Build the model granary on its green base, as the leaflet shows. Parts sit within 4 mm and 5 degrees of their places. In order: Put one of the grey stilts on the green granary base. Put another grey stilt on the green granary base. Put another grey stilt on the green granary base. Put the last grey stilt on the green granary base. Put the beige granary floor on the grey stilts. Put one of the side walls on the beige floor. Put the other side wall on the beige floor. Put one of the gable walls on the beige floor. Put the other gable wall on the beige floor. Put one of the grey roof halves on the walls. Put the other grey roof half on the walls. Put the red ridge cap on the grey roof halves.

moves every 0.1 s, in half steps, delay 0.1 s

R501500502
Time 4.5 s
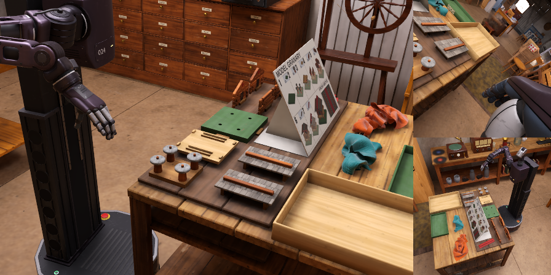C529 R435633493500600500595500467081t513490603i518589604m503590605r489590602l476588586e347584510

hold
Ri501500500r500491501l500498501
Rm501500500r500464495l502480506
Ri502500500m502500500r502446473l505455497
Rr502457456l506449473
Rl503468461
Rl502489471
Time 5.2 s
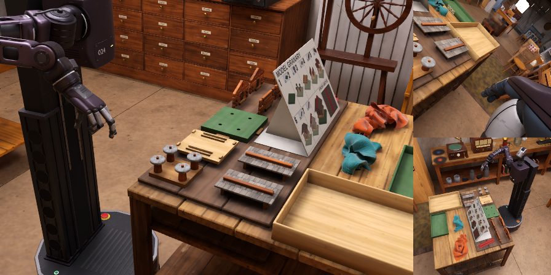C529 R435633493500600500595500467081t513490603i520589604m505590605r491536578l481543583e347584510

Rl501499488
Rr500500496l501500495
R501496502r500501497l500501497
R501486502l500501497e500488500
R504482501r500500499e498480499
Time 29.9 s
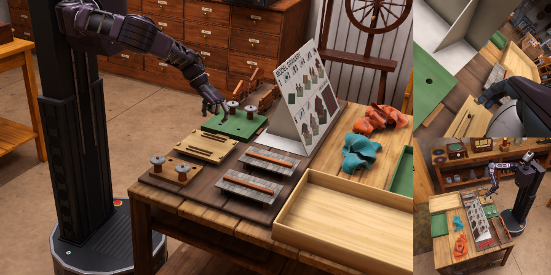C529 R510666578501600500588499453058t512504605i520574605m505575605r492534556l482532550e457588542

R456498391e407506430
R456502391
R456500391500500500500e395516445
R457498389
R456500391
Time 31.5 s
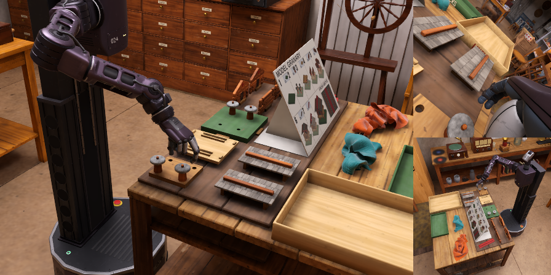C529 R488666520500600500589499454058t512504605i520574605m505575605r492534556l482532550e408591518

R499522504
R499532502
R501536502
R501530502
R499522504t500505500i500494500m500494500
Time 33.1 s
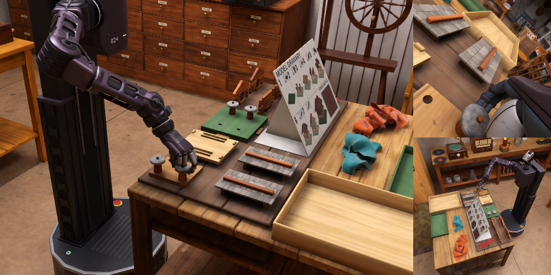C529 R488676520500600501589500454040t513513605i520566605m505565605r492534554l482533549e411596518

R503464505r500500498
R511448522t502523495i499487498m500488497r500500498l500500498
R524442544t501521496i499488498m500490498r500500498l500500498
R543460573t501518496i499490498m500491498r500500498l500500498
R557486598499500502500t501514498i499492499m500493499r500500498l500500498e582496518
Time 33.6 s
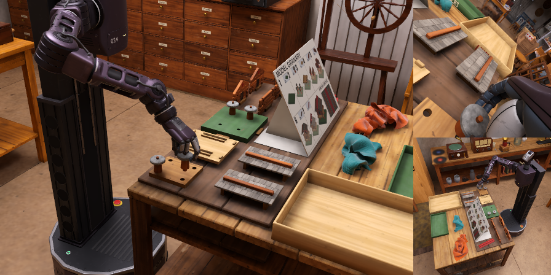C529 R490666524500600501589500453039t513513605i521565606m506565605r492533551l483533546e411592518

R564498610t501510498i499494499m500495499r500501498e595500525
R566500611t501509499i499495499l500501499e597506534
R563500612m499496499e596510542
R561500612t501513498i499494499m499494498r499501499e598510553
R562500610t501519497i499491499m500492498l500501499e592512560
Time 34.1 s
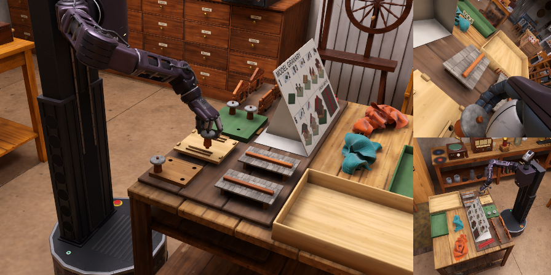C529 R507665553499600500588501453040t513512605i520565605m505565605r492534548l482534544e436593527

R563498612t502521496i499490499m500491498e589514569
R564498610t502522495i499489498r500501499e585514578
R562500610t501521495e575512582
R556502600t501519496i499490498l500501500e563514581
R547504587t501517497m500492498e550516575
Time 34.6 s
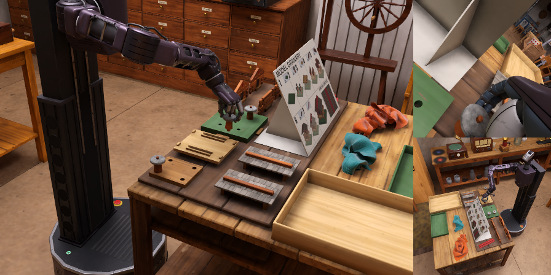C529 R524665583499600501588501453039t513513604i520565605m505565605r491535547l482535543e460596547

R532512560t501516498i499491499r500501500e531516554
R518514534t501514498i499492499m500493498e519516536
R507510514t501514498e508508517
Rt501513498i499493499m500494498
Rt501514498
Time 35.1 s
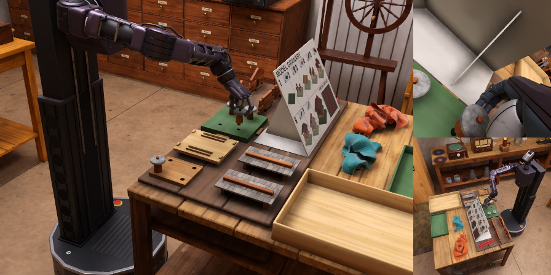C529 R533668597499600500588501453040t513513605i520565605m505564605r492536547l482535543e468600560

hold
R498500501t501516498i499492499m500493499
R498508501501500498500t501517497i499491499
R498516499
R498518499501500498500t501516497
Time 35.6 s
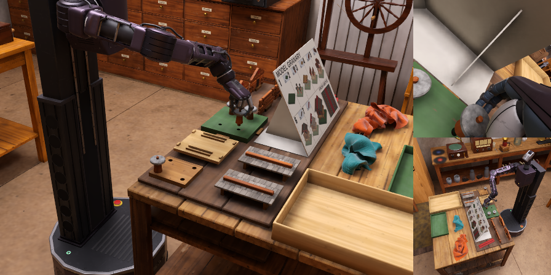C529 R533669597500600501588500453040t513513605i520565605m505565605r492536547l482535543e468601560

R498516499t501515498i499492499m500493498
R498514501t500514498
R499512502
R499512502
R499510504
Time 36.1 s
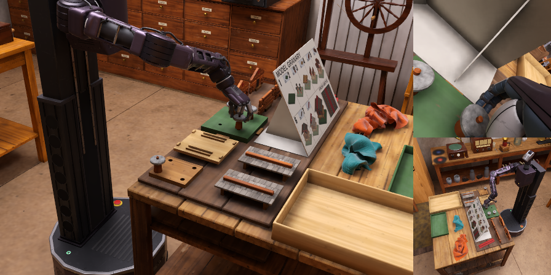C529 R533673596501600501588500453040t513513605i520565606m505564605r492536547l482535543e468604560

hold
R498500501
R498500501
hold
hold
hold
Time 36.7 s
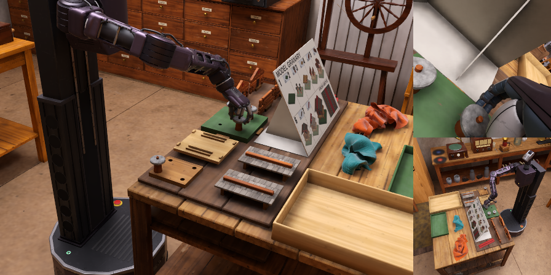C529 R533675596501600501589500453040t513513605i520565606m505564605r492536547l482535543e468605561

Rt500507499i500496499m500497499
Rt500499500i500499500m500499500
Rt500498500i500502500m500502500
Rt500496500i500504500m500504500
Rt500494500i500507500m500508500r500500501l500500501
Rt500496500m500506500r500498505l501497503
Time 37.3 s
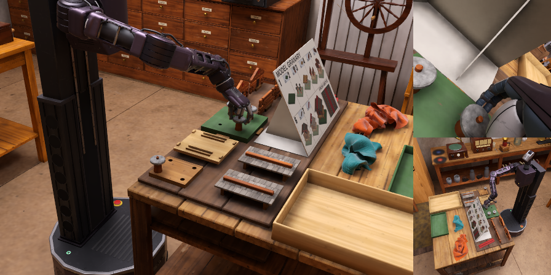C529 R532675596501600501588500453046t512509605i520568605m505568605r492536547l482535543e468605561

R499498502i500503500r500499503l500499503
Rr500498505l501498504
R499488502t500498500i500502500m500502500r500499504
R499470502r500499504l501499503
R485458488m500502500r500500502
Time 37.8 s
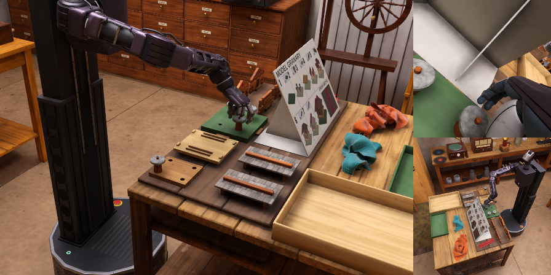C529 R533673596501600501588500453056t512505605i520573605m505573605r492534554l482533548e468604560

R460456463500500500500e477462448
R438466438l500500501e457466427
R422484421e440476416
R413496413
R412498412
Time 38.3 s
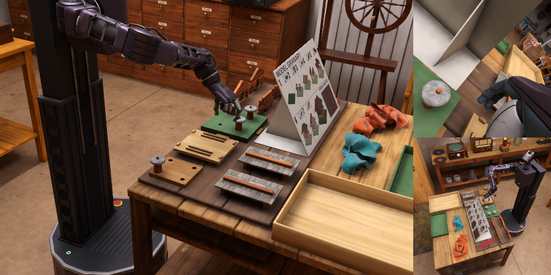C529 R518665581501600501588500453058t512504605i520574605m505575605r492534555l482533550e459596545

R412500412e407488423
R411500414e403486435
R411500414498500501500
R413500415
R413500413
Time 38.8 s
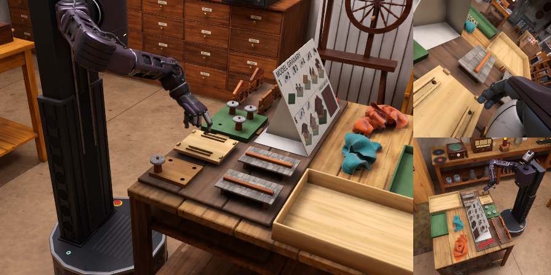C529 R494665556501600501589499453058t512504605i520574605m505575605r492534555l482533550e432594525

R415498413e377488472
R418500418
R426500429499500502500
R442502445
R463504461
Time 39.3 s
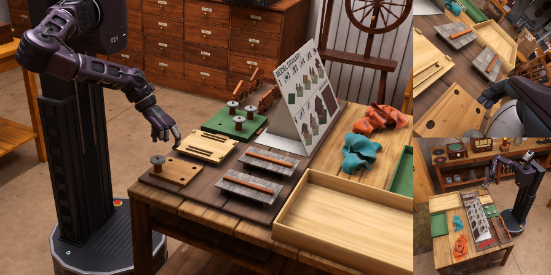C529 R474665536501600501589500454058t512504605i520574605m505575605r492534555l482533550e399592517

R481506478
R494502492
R500500500
hold
hold
hold
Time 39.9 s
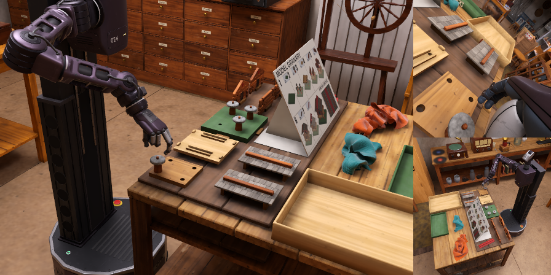C529 R469666530500600500589500454058t512504605i520574605m505575605r492534555l482533550e391593518

hold
R501500502
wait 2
R501512502
R501524502
R501532502
R501536502
R499532502
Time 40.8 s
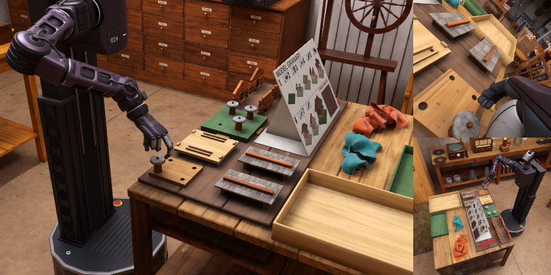C529 R469671530500600500589500454058t512504605i520574605m505575605r492534555l482533550e393594518

R499524502t500505500i500495500m500494500
Rt500501500i500499500m500499500
R501502502t501509500i499496500m500495500r500500499l500500499
Rt500504500i500496500m500495500r500500501l500501500
Rl500500501
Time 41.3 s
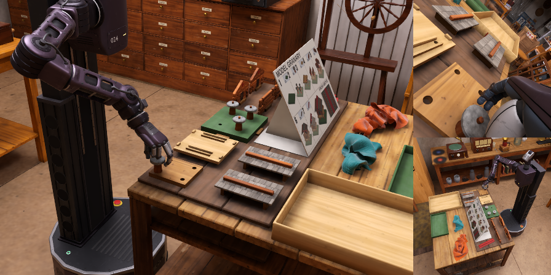C529 R469676530500600500589500454052t513507605i520572606m505572605r492534555l482533550e396596518

Rt500503500i500495500m500495500r500500501l500500501
Rt500504500i500495500m500496500
Rt500500499i500499500m500499500
Rt500509499i500496500m500496499r500500499l500500499
Rt501519497i499492499m500492498r500500497l501500498
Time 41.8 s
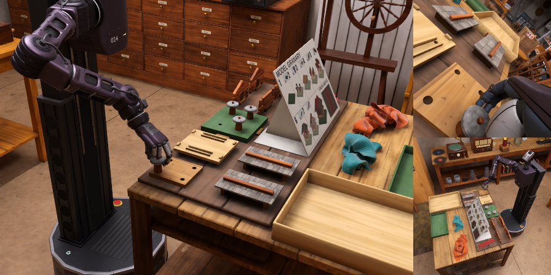C529 R469676530500600500589500454042t513511605i520566606m505566606r492534556l482533550e396596518

R499496502t502525495i499489498m500489497
R499482502t502523495m500488497l501500498
R503464505t502524494i499487497m500486496r500500498l501500498
R513448520t501522495r500500498
R526442542t501520496i499489498m499488497r500500498l500500498
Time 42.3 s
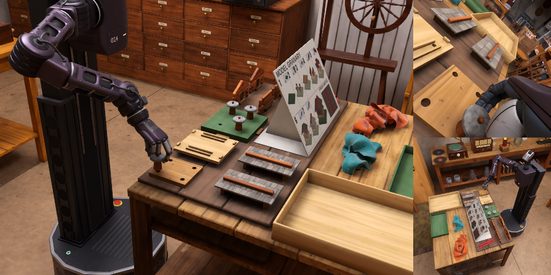C529 R469673530500600500588500453039t513513604i520565605m506565605r492534553l483533548e394595518

R545462572t501518497i498491499m499490498r500500498l500500498
R563486597t501515497i499493499m500492498r500500498
R571498608t501513498i499494499m500493498r500500498l500500498
R571502608t501511498i499495499m500494498r500500498e633512529
R568502609r500501498l500501499e632512541
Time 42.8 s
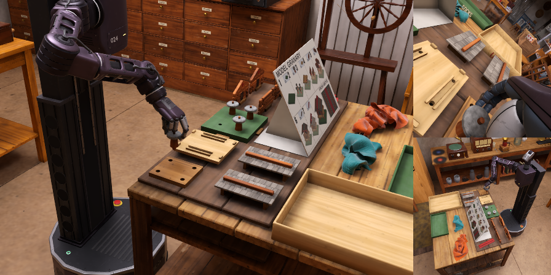C529 R482664550500600500589500454040t512512604i520564605m505565605r492534550l482533545e414595519

R566500609t501514498i499493499m500492498l500501499e628504555
R568498611500500500500t502520497i499491499m500490498e634478573
R568498609t502524495i499489498m500488497r499501499l500501499e631458591
R566500609
R565500606t501521495i499490498m500489497
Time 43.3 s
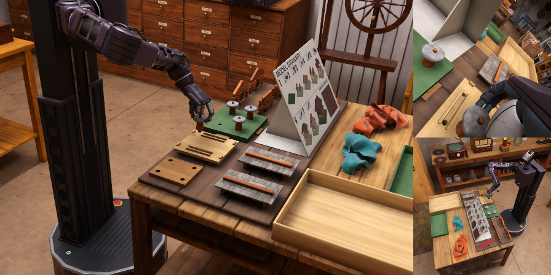C529 R501665580500600500588500453039t513513604i520564605m505565605r492535548l482534543e451592537

R559502596t501519496m500490497r500501499l500501500
R552504584t501518497i499492499m500491498
R534512559t501516497
R518516534t501516498i499493499m500492498
R507510514t501514498
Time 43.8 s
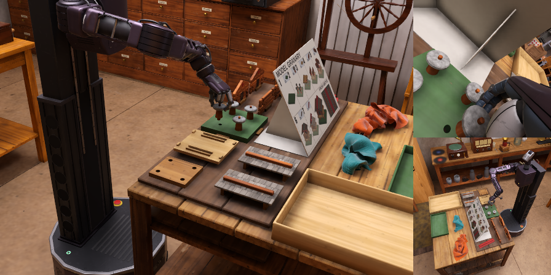C529 R516667603499600500588501453039t513512604i520564605m505565605r491536547l482535543e467597557

R501504504i500494499m500493498
hold
Rt501515498i499493499m500492498
hold
hold
R498498501t501516497
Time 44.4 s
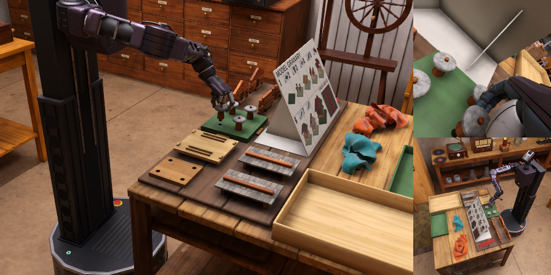C529 R517668605500600500588500453040t513512605i520564605m505565605r491536547l482535543e468598559

hold
R498498501
Rt501518497i499492499m500491498
Re520432534
Rt501519497i499491499m500490498
R499504502t501518497
R499514504e504500507
R499518504t500516498i500492499m500491498e507496512
R499516504498500499500t500515498i500493499m500492498e505500512
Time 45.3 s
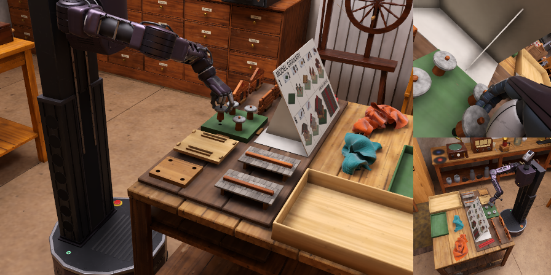C529 R517670605500600500588500453039t513512604i520564606m505565605r491536547l482535543e468598560

R499514504t500513498i499494499m500493498e504504509
R499514502t501512498i499495499e503502505
R499514502t501511498m499494498
R499512502
R498508501t501516498i499494499m500493498
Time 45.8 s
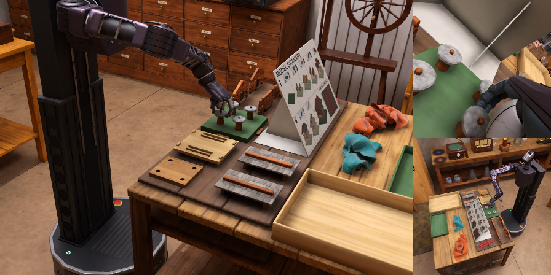C529 R517674605500600500588500453040t512512604i520564605m505564605r491536547l482535543e469599562

Rt502520497i499492499m500491498
Rt502522496i499491499m500490498
Rt501521496
Rt501519496
Rt500510499i500495499m500495499
Rt501500500i500500499m500499500
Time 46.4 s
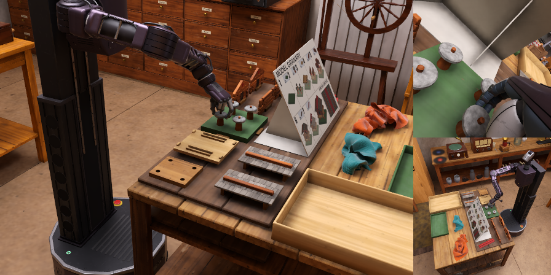C529 R517675605500600500588500453039t513513604i520564606m505565605r491536547l482535543e469600562

Rt500498500i500502500m500502500
Rt500496500i500504500m500504500
Rt500494500i500508500m500507500r500500501l500500501
Rt499495500i500506500r500498505l501498504
Rt499498500r500499504l500499503
Rr500498504l500498504
R499488504t500505500i499498500m500498500r500499505l500499504
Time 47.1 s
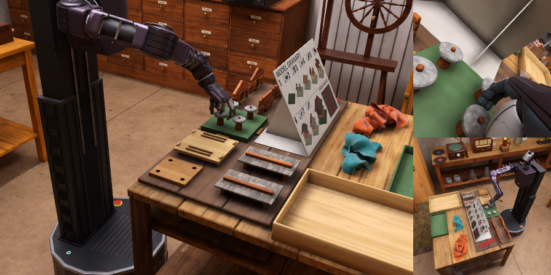C529 R517675605500600500588500453054t513506605i520572605m505572605r492534550l482534546e469600562

R499470504t501512499i499494500m500494499r500500503l501499502
R496460493501492498500t500504500i500498500m500498500r500500503l501500502
R489458472502476494500t500499500
R481466454502462492500i500501500r500500501e457460427
R476482444503452490500e445468417
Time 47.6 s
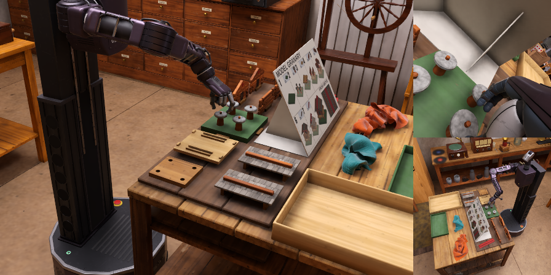C529 R516668603502600500592498461045t513512604i520569605m505569605r492534555l482533550e467594556

R474494441505448491500
R475498439505446491500
R475500439503446488500
R475502439503446488500
R477502440503446490500
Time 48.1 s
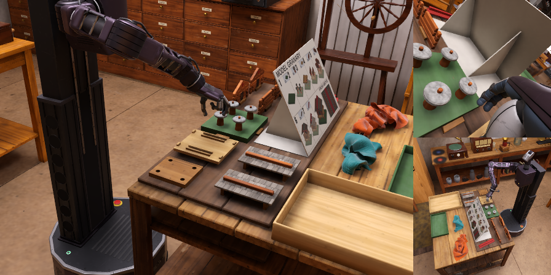C529 R510665586510599506599489508048t513509604i520569605m505570605r492534555l482533550e448589534

R477502440503446490500
R477502440505446491500
R476502442505448491500
R479502440505446489500
R478502442505446489500e486514492
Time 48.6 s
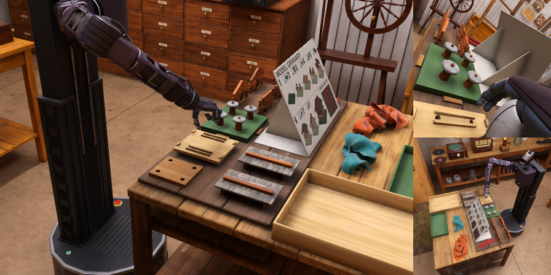C529 R504666570514598515584480551048t513509604i520569605m505570605r492534555l482533550e435585526

R478508444503450490500e484534490
R478514451502456492500
R483522464501466496500
R492528483501480498500e498548501
R497522495501492498500e490544497
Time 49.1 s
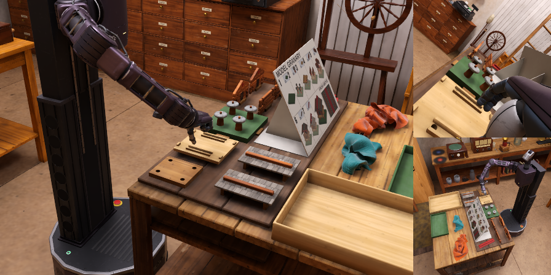C529 R498670554514596525548472583048t513509604i520569605m505570605r492534555l482533550e433592525

R496510499e492520498
R499500504500500500500
hold
hold
hold
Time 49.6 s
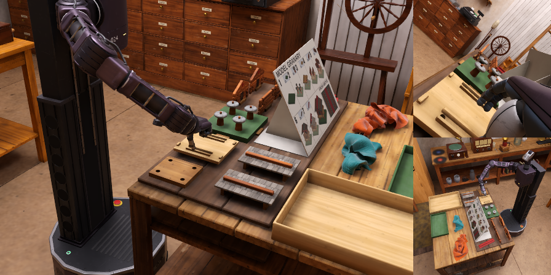C529 R498673553514596526545471585048t513509604i520569605m505570605r492534555l482533550e432597525

R499512502
R499526502
R499534502
R501536502
R501532504
